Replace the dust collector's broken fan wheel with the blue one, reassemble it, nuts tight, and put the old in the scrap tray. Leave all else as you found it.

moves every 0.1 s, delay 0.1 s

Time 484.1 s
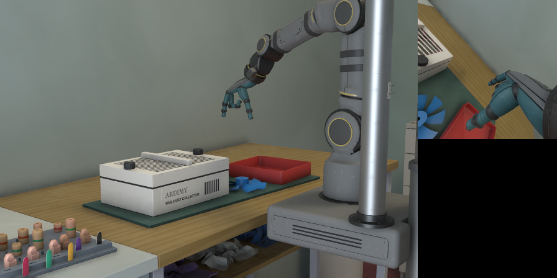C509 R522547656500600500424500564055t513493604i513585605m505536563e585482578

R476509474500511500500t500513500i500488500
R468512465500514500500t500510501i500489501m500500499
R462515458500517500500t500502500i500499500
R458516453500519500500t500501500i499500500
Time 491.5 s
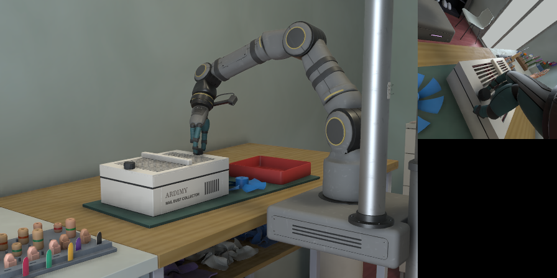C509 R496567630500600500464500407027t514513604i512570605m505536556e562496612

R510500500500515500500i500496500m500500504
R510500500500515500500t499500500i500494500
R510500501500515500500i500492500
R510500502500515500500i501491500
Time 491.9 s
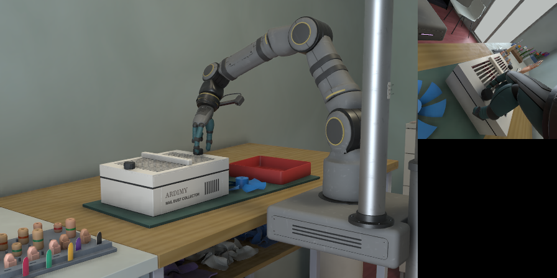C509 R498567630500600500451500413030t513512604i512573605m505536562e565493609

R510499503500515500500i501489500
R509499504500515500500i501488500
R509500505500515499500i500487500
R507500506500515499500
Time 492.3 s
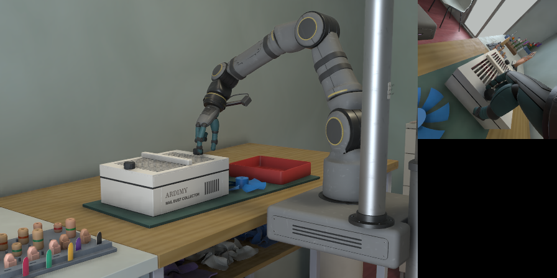C509 R501567630500600500439500421029t513512604i514571605m505536562e569490605

R505500507500515500500i499490499
R503500507500516500500i498494499
R502500506500516500500i498499500
R502499505500515500500i498502500
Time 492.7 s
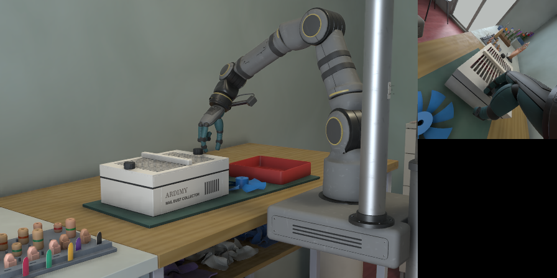C509 R503567632500600500427500431022t513512604i514558605m505536562e571488602

R500500504500515500500i499504500
R499499504500515500500i499505500
R497500503500515500500i500506500
R496500502500515500500i500507501
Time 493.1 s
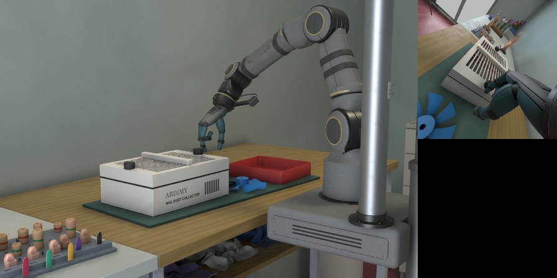C509 R503567633500600500417500444023t513512604i512560605m505536562e572487600

R495500500500514500500i500508501
R494500498500514500500i500508501
R493500497500514500500i500508500
R493501495500514500500i500509500
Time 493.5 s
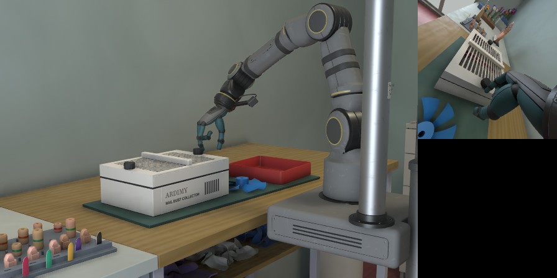C509 R502566634500600500410500457024t513512604i513562605m505536562e573486597

R493501494500514500500i500510500
R493501492500514500500i500511500
R494501491500514499500i501510500
R494500491500514500500
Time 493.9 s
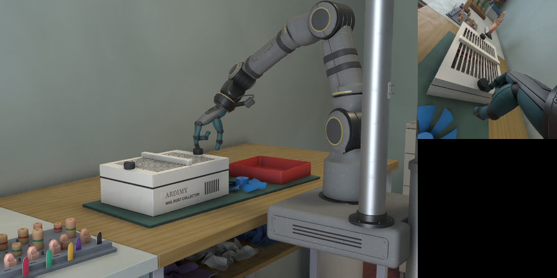C509 R501567633500600500404500472026t513513604i512567605m505536562e574485594

R495500491500514500500
R496499491500514500500i501501501
R497500492500514500500i501498501
R497500492500514500500i500495500
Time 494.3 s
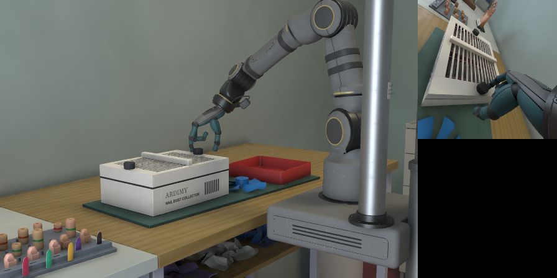C509 R499567631500600500401500486030t513512604i513574605m505536562e575484590

R498500494500511500500i500494500
Ri500494500
Ri500494500
Ri501494500
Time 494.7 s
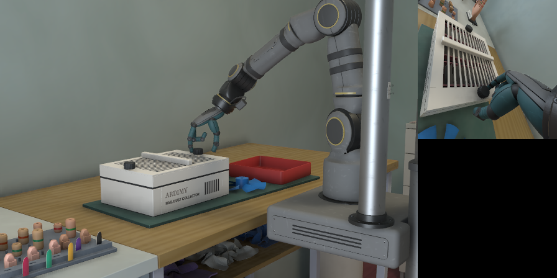C509 R498567629500600500400500499029t513512604i512571605m505536562e576483586

Ri501493499
hold
Ri501493499
R501499497500503500500i502493500
R501499495500507500500i502492500
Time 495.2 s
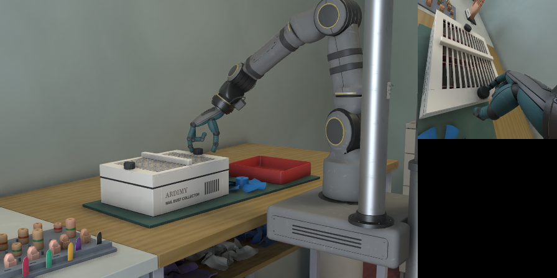C509 R498567628500600500400500500028t513512604i512569605m505536562e576483586

R501499492500510500500
R502499491500512500500i502491500
R503500491500513500500
R504500491500513500500
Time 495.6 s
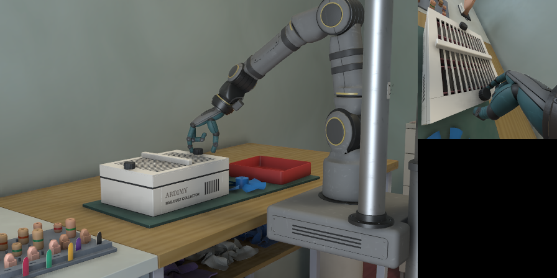C509 R498567626500600500401500511028t513512604i513569605m505536562e577482583

R504500492500513500500i501490499
R504500493500513500500i500489499
R505500493499514500500
R506500494499514500500i500489499
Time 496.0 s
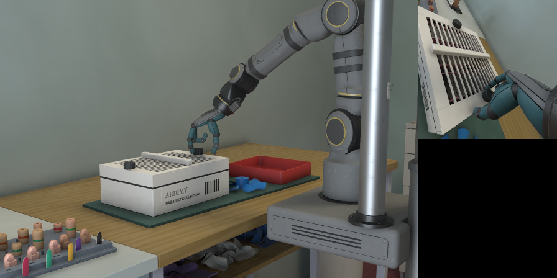C509 R498567624500600500403500524027t513512604i514569606m505536562e579482579

R506500495500514500500i499489499
R507499496500514500500
R507499497500514500500
R506499498500514500500
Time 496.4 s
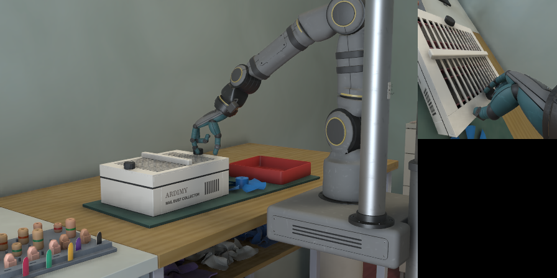C509 R500567621500600500407500538023t513512604i514560605m505536562e581482575

R506500499500514499500i498500499
R506500499500514499500i499503500
R505500500500514500500i499505500
R505500502500514500500i499507501
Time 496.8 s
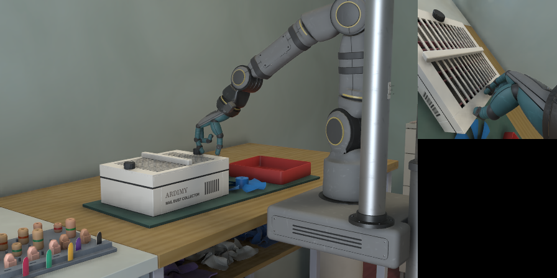C509 R501566620500600500414500551022t513512604i513558604m505536562e582482571

R504500503500514500500i499507501
R503500504500514500500i499508501
R502500505500514500500i499509500e491503485
R500500507500514500500i499509500
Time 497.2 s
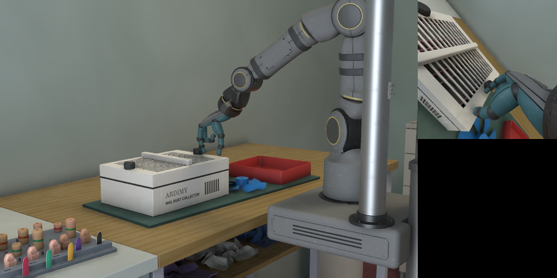C509 R503566621500600500422500563023t513512604i513561605m505536562e581482567

R499501508500514500500i499510500
R496501508500514500500i499511500
R495501507500514500500i499512500
R493501506500514499500i499513500
